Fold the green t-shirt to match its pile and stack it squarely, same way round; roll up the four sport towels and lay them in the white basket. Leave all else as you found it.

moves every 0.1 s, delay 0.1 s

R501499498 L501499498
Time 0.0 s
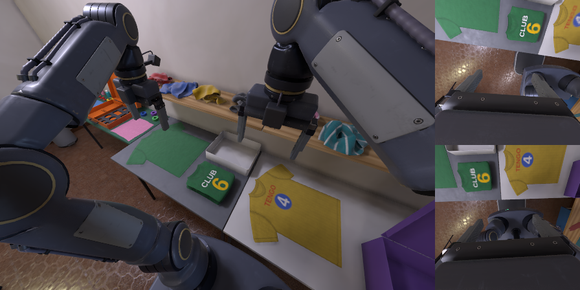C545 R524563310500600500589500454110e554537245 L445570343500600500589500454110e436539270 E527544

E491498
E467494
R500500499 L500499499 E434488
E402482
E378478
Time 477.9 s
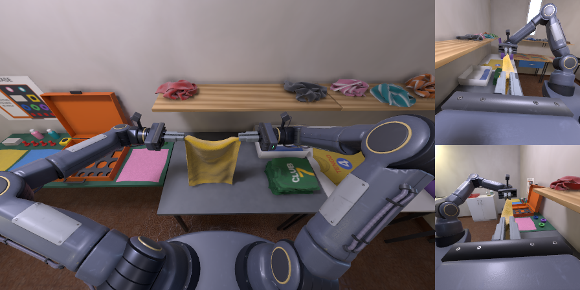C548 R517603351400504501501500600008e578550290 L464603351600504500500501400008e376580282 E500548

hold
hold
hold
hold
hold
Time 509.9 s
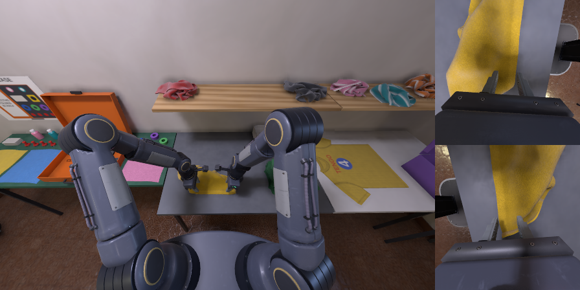C548 R509687338479598500502500600041e536558311 L470687339521598500497500400041e420567315 E500548

R495516500 L505515499
R496512499501499500500 L504512499500499500500
R497508499501499500500 L503508499
R499504499 L501504499
R500501499
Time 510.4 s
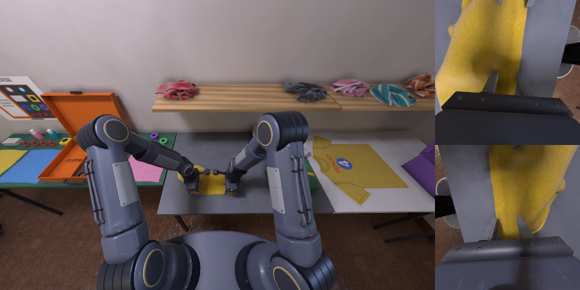C548 R507694339479598500501500600041e534563314 L472694339521598500500500400041e424570318 E500548

hold
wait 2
R500500500 L501500499
R500501500 L501501499
R501502499 L500502499
R501502499500500500497 L500502499
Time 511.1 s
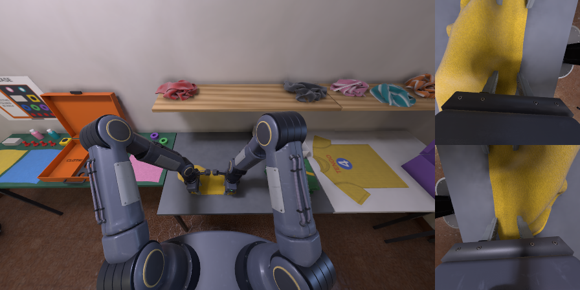C548 R507695339479598501501500600041e534564315 L472695339521598500499500400041e424570319 E500548

R500502499500500500509
R500502499 L500502499
hold
hold
hold
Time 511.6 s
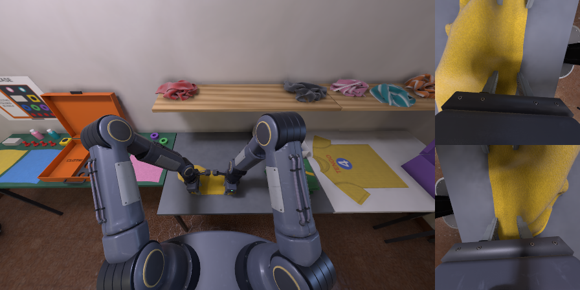C548 R507695339479598501501499600040e534564316 L472695339521598500499500400041e424571319 E500548

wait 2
R500501499500500500495 L500501499500500500494
hold
R500502499 L500502499
hold
L500501499500500500497
R501501499499500500497 L500502499
R501502499499500500494 L500502499500500500497
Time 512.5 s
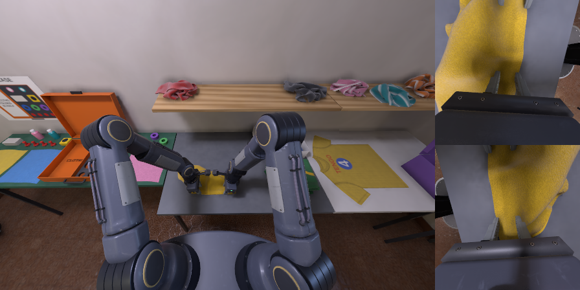C548 R507695339479598500501500600032e534564316 L472695339521598500499500400033e424571319 E500548

hold
R500501498500500500497 L500502499500500500497
hold
R500502498500500500496 L500501499500500500496
hold
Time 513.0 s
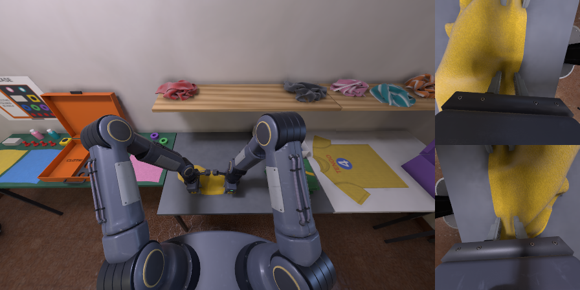C548 R507695339479598500501500600023e534564316 L472695339521598501499501400024e424571319 E500548

L500502498500500500497
hold
R500502498500500500494 L500502498500500500496
hold
hold
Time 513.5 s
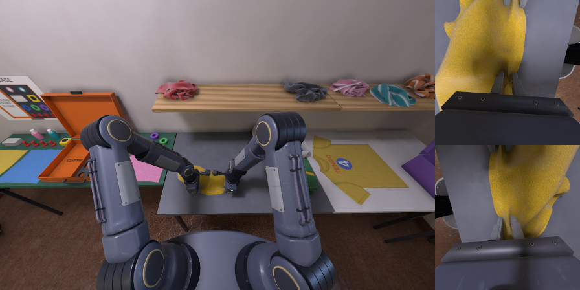C548 R507695339479598501501499600017e534564316 L472695339521598501499501400018e424570319 E500548

hold
R501502498499499500494 L500502499499500500494
hold
R500502499500500500500
hold
R500502499500500500496 L500502499500500500496
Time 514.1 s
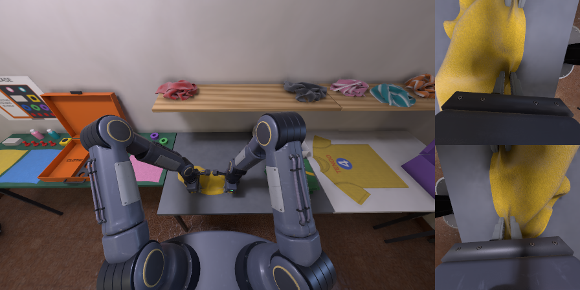C548 R507695339479598501501500600012e534564316 L472695339521598500499500400012e424571319 E500548

hold
hold
R501502498 L500501498
hold
L500502498
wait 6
L500503498
L500502498
hold
hold
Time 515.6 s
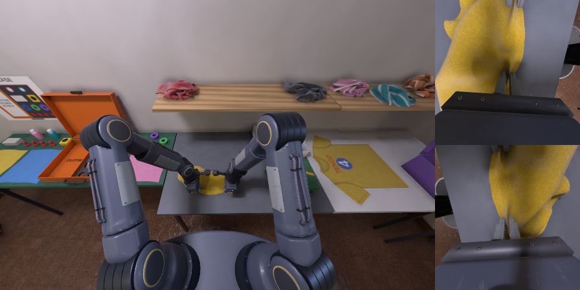C548 R507695339479598501501499600008e535564316 L472695339521598501499501400008e424571319 E500548

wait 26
L500503498
hold
L500502498
hold
hold
hold
hold
hold
hold
hold
hold
L500501498
L500502498
hold
hold
hold
hold
hold
hold
hold
R500495499 L499495500
R499487501 L499487502
R498477504500500500495 L498477504500500500495
R498470506 L497470506
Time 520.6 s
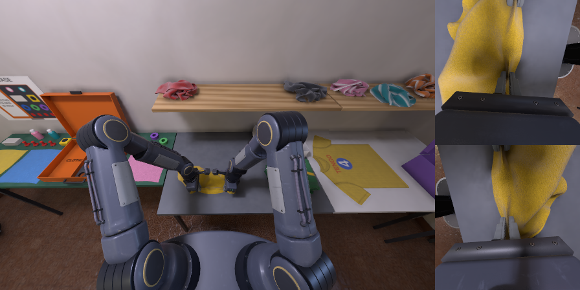C548 R507693339479598500501500600007e535562314 L472692340521598500499500400007e422569317 E500548

R497466507499500500500 L497467506
R496467507 L497469506499500501500
R496469508500499500500 L496469507499499501500
R496469509500498500500 L496469508500498500500
R496469509500497500500 L496469508500497500500
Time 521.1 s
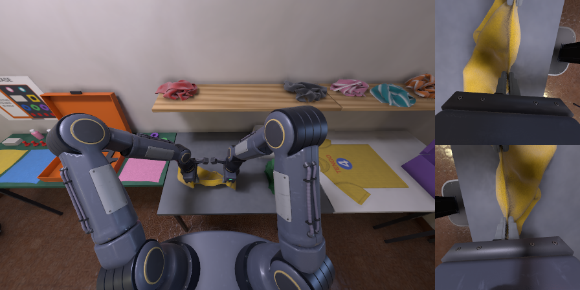C548 R505676344479598500500500600004e535553304 L470676344520598500500500400004e417562308 E500548

R495468511500497500500e499491487 L495468508500496500500
R494469511500496500500 L495469508500496500500
R494471511500496500500 L494470508500496500500
R494470512500497500500 L494470507500497500500
R494469512500496500500 L494469507500497500500
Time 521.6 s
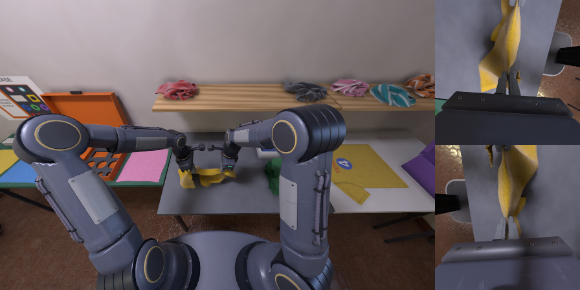C548 R502657350479598498493501600004e536547297 L466657349520598501507500400004e413554298 E500548

R493470510500496500500 L494470504500496500500
R492470510500496500500 L494470503500496500500
R492469508500495500500 L493469501500495500500
R492470507500494501500 L493470499500494500500
R491470507500494501500e496500498 L492470499500493500500
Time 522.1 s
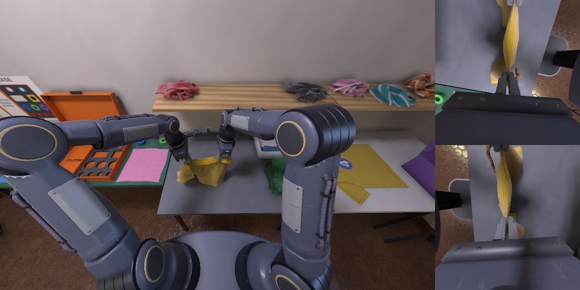C548 R498642356480598496486501599004e537546295 L463642351520598502514500401004e413550290 E500548

R490470507500493500500 L491469499500493500500
R489470506500493500500 L491469498500493500500
R489470506500493500500 L491469497500493500500
R491475504501494500500 L493475497500495501500
R493483502501496500500 L495483498500496501500
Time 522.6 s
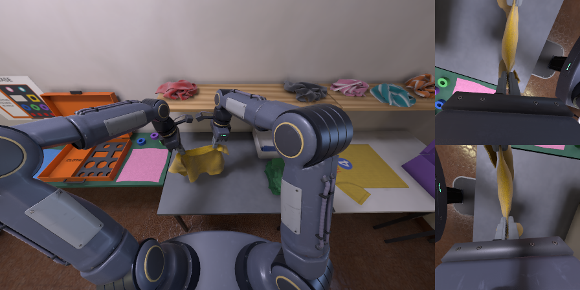C548 R492624360480598494473501596004e534546295 L458624351520598506527500404004e413545279 E500548

R497491501 L498491499
hold
hold
hold
L500500498
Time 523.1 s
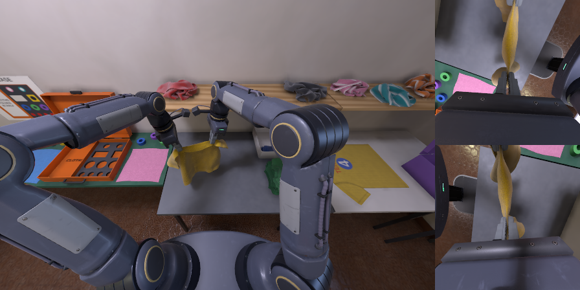C548 R490621361480598494471500596004e534546295 L457621350519598506529500404004e414544278 E500548

hold
hold
hold
hold
L501499499
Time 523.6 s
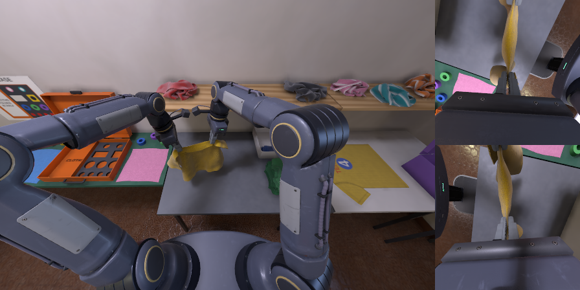C548 R490621361480598494471500596004e534546295 L457621350519598506529500404004e413544278 E500548

hold
hold
hold
hold
hold
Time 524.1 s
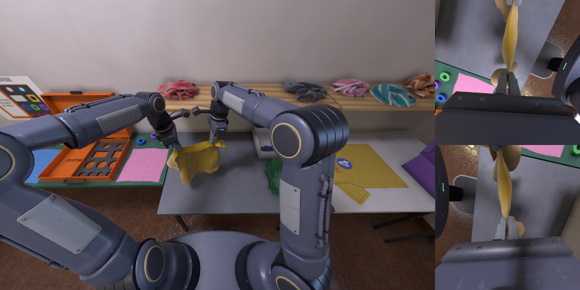C548 R490621361480598494471500596004e534546295 L457621350519598506529500404004e414544278 E500548

hold
hold
hold
hold
hold
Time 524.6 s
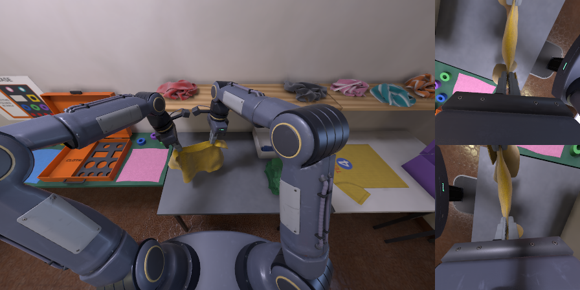C548 R490621361480598494471500596004e534546295 L457621350519598506529500404004e414544278 E500548

hold
hold
hold
hold
hold
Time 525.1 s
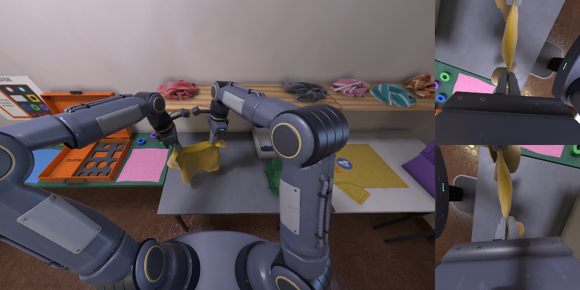C548 R490621361480598494471500596004e534546295 L457621350519598506529500404004e414544278 E500548

hold
hold
hold
hold
hold
